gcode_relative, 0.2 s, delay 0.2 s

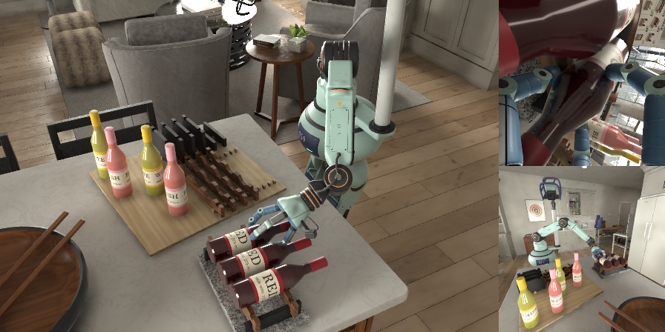R 562 508 98, 89 -4 -45, 37 -50 78, 57, tips 0 -35 146, 32 19 146, -32 18 146. Base. Camera 926 1261 954, -33 -73 -60, -90 43 -2

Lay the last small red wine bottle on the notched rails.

G91 G1 X0.2 Y0.0 Z-0.8 A0.0 B0.2 C0.0 S42.0
M100 (thumb) 0.0 -5.9 3.6
M100 (index) 6.0 3.4 5.0
M100 (middle) -6.7 3.8 7.0
